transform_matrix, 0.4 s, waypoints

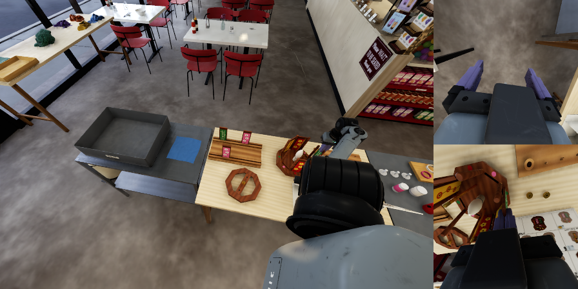R -158 -785 199, 0 0 -100, -98 -18 0, 5. L 277 169 249, 18 0 -98, 0 -100 0, 94. Base. Head -66 55. Camera 190 -66 981, 24 -52 -82, -91 -41 0
right matrix: 0.182 -0.983 -0.004 -0.158 -0.983 -0.182 0.002 -0.785 -0.002 0.003 -1.000 0.199; gripper: 0.005
left matrix: 0.983 0.002 0.183 0.277 0.001 -1.000 0.003 0.169 0.183 -0.003 -0.983 0.249; gripper: 0.094
base: 0.000 0.000 0.000
head: -1.149 0.958

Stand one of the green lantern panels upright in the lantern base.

right matrix: 0.179 -0.984 -0.002 -0.154 -0.984 -0.179 0.003 -0.785 -0.003 0.002 -1.000 0.198; gripper: 0.000
left matrix: 0.983 0.002 0.183 0.277 0.001 -1.000 0.002 0.168 0.183 -0.002 -0.983 0.249
